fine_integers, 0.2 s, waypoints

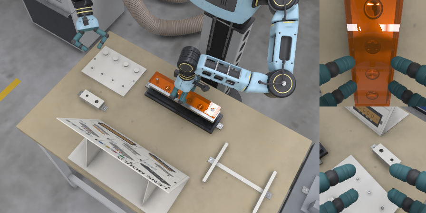R 490 -278 173, 48 57 -67, 77 -64 0, 37, tips 19 -26 111, 19 26 111, -19 26 111, -19 -26 111. L 394 88 91, 0 0 -100, 100 5 0, 40, tips 19 28 113, 19 -28 114, -19 -28 114, -19 28 114. Base. Camera 992 407 1201, -39 -29 -87, -60 80 1
49031,-27817,17262,-23486,-10934,-10475,3671,1857,-2644,11074,1857,2647,11083,-1857,2649,11079,-1857,-2638,11080,39438,8765,9086,-21638,-22749,32,4025,1857,2827,11340,1857,-2818,11376,-1857,-2827,11391,-1857,2811,11407,0,0,0

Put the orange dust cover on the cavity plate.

49026,-27766,17280,-23493,-10941,-10473,3676,1857,-2687,11085,1857,2621,11041,-1857,2666,11070,-1857,-2612,11039,39461,8948,8273,-21744,-22669,35,2542,1857,1227,10437,1857,-318,9876,-1857,-327,9793,-1857,511,10203,52,11,-2
